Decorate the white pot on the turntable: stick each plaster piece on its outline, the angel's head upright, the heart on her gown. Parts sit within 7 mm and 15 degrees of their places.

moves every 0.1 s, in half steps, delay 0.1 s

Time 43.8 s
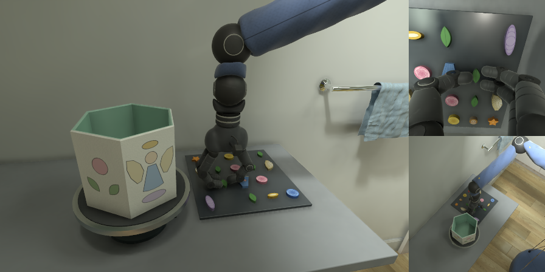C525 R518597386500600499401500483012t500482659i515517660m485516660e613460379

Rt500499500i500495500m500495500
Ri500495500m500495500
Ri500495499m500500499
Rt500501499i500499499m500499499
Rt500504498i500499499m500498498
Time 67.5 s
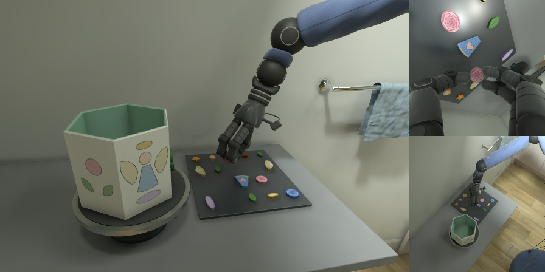C525 R521583394456586474453454425021t500476659i515520660m485520660e649459375

R445430412457534549500e591564457
R447430413457532549500e585574452
R449432418459532548500e570570455
R455438428460530546500e556568457
R459446438462528547500e540576459
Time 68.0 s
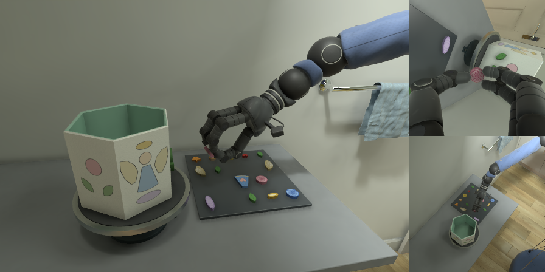C525 R506564373420550468462416462021t500476659i515520660m485520660e671473365

R468460449465526546500e532584457
R474470460467524545500
R483482475471520540500
R489492484479514532500
R491498491489508519500
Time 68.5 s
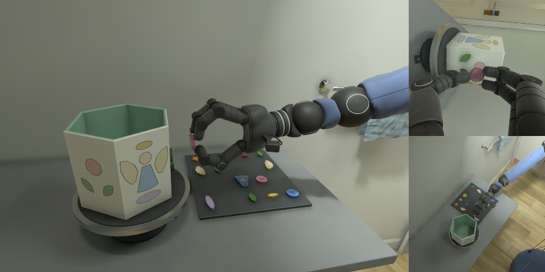C525 R498553362403509478491400495021t500476659i515520660m485520660e678492356

R490500493
hold
hold
R499498497
hold
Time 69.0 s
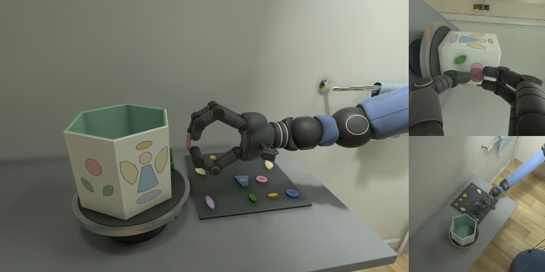C525 R496553361402500481500400500021t500476659i515520660m485520660e677498353

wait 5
R497498497
Rt500504498i500497498m500497499
Rt500503498
hold
R497498497
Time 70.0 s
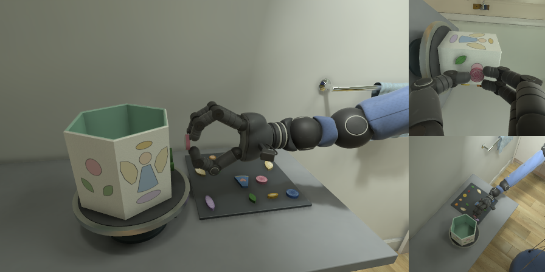C525 R496553361402500481500400500021t500476659i515520659m485520660e676498353

R483498495500502500500m500498499
R468498493499502502500
R463498490499502502500
R466498492
R476496494
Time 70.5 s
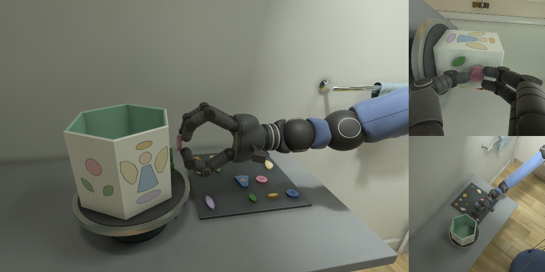C525 R491554360402499482501400501021t500476659i515520659m485520660e672501354

R486496496e489500506
R491496496
R493496495
R495498496
hold
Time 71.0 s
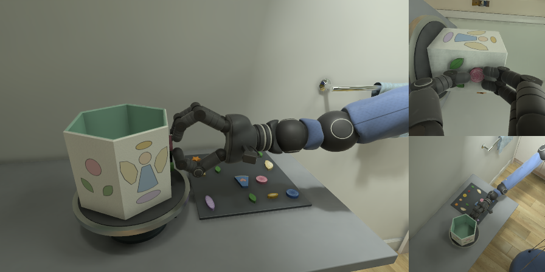C525 R487553360402499482501400501021t500476658i515520659m485520660e669502355

Rt500504498m500497499
Rm500498499
Rt500502499i500498499
Rt500501500i500499500m500499500
Rt500499500i500501500m500501500
Rt500497500i500503500m500503500
hold
Rt500499500m500503500
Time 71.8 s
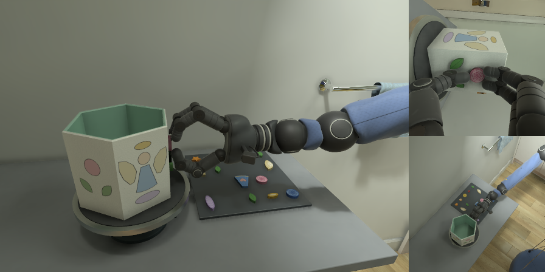C525 R487553359402499482501400501025t500474658i515522659m485522660e669502355

R503496497
R522498501t500501500
R540500503494502499500i500501500
R554508496476508496500
R557516486457512494500
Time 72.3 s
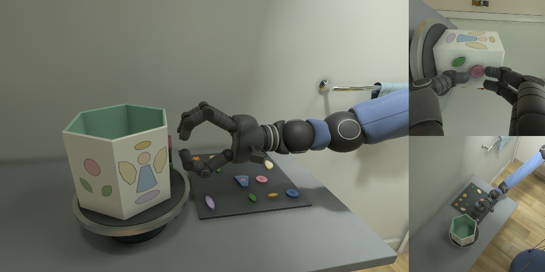C525 R492554360401499484500400504027t500474658i515523660m485524661e673501354

R552520477443516495500e548512465
R542522475436518496500
R532528473434518497500
R528532471433518499500
R522534470434520501500
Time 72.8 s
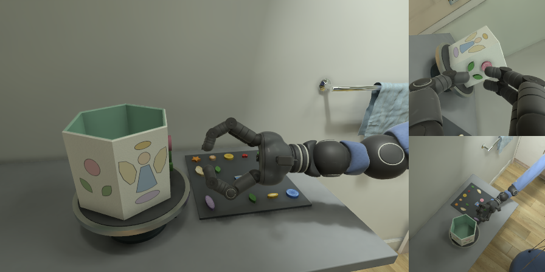C525 R504561355400499498500417556027t500475658i515524660m485524661e685505345

R516538468434520501500
R505540469434520506500e502546466
R497542472435520508500
R485542476434520510500
R476542481438518512500
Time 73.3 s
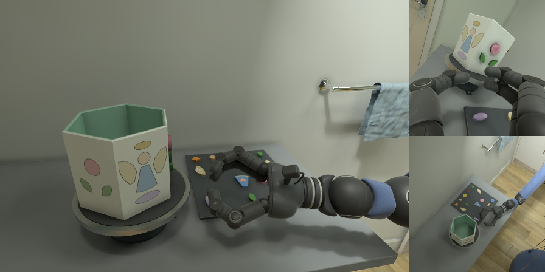C525 R506572349401500516515464592027t500475658i515524660m485524661e687516335

R463542486447516511500
R455538493461512509500
R457522503479506504500
R468506514493500501500e472512509
R482496525500490500500e485484528
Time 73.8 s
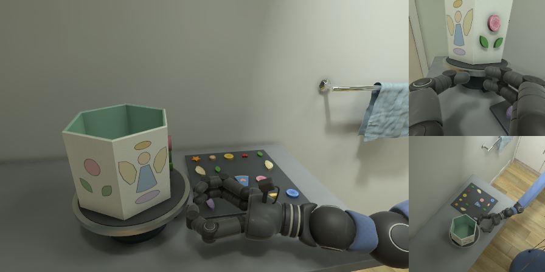C525 R497581348403500526526500597027t500475658i515524660m485524661e679532328

R494498534503478499500
R501496553503466499500
R499496567501458498500
R491496575501452498500t500500502i500500501
R482496575501452498500e439454569
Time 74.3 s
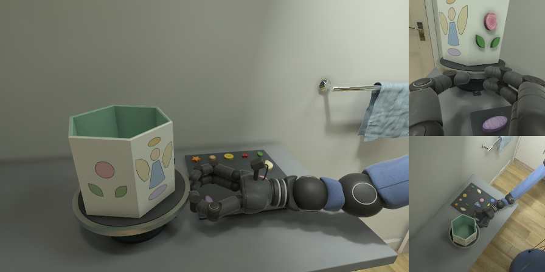C525 R496581360400499500500500600026t500475657i515524660m485524661e675523338

R473496571501452498500e415462569
R463496564501452498500t500499503e397470566
R459494554501456498500t500498503m500499500e386474561
R461494544501464498500e386476555
R472492534501474498500t500497503
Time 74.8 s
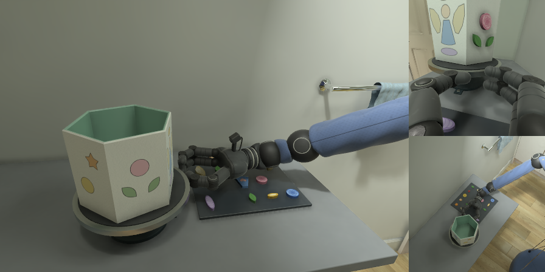C525 R490581376408499460460500592024t500477658i515524660m485524661e654514354

R489488524501484498500t500497503
R513482519t500497502
R538476519t500499500
R560460513502502501500t500501499
R570446500t500501498
